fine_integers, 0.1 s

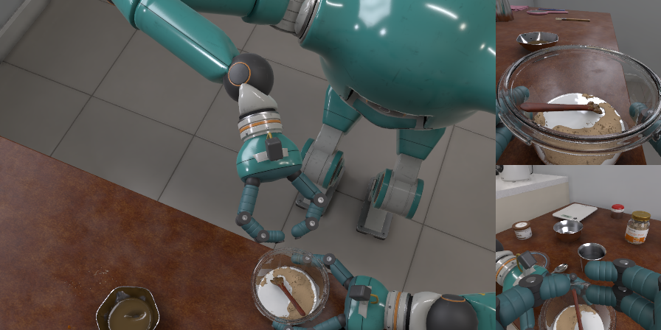R 577 -62 188, 75 58 -31, 62 -78 3, 12, tips 0 -16 129, 12 13 130, -12 13 130. L 599 -35 37, 14 -94 -31, -99 -14 0, 94, tips 0 58 146, 12 -54 147, -12 -52 147. Camera 848 -16 918, -43 -17 -89, -40 92 1
57718,-6249,18846,-21505,-7731,-15738,1190,0,-1556,12931,1151,1343,13012,-1151,1346,13006,59895,-3505,3750,15591,-13486,11348,9423,0,5804,14566,1152,-5432,14675,-1151,-5227,14694

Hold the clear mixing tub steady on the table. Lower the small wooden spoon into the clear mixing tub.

56777,-7094,20546,-21497,-7733,-15732,1215,0,-1556,12936,1152,1355,13005,-1151,1358,13000,59898,-3513,3748,15596,-13487,11349,7946,0,4977,14655,1152,-4753,14741,-1152,-4651,14747
